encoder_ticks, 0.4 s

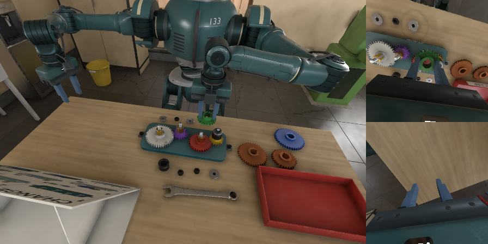R joints 88 85 -78 114 -86 99 -47, 365 -410 120, -1 0 -100, 97 -25 -1, 46. L joints 87 30 -80 116 -88 100 -96, 371 76 112, -1 1 -100, 1 100 0, 35. Torso joints 355. Base. Camera 822 56 502, -71 -10 -69, -16 99 3
3046,3013,1156,3339,1066,3173,1518,46,3042,2392,1143,3363,1050,3181,961,35,355,0,0,2048

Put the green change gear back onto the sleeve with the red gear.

3046,3014,1156,3340,1066,3173,1517,46,3030,2350,1126,3236,1011,3165,869,25,355,0,0,2048
